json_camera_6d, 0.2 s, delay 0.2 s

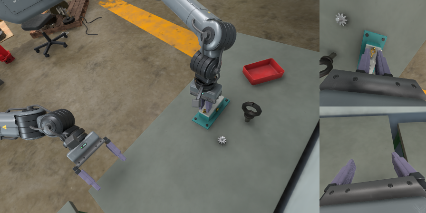R -150 195 530, 70 71 9, -60 64 -48, 94. L 173 0 668, 20 58 79, -78 -39 49, 19. Base. Camera 1456, -20 -58 -79
{"right": {"position": [-0.150, 0.195, 0.530], "rotation": [0.397, -0.282, -0.874, -0.597, 0.644, -0.479], "gripper": 0.094}, "left": {"position": [0.173, 0.000, 0.668], "rotation": [-0.590, 0.713, -0.379, -0.783, -0.389, 0.486], "gripper": 0.019}, "base": [0.000, 0.000, 0.000]}

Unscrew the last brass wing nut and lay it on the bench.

{"right": {"position": [-0.150, 0.195, 0.530], "rotation": [0.397, -0.282, -0.874, -0.596, 0.644, -0.479], "gripper": 0.094}, "left": {"position": [0.174, 0.003, 0.672], "rotation": [-0.618, 0.698, -0.362, -0.761, -0.415, 0.498], "gripper": 0.019}, "base": [0.000, 0.000, 0.000]}
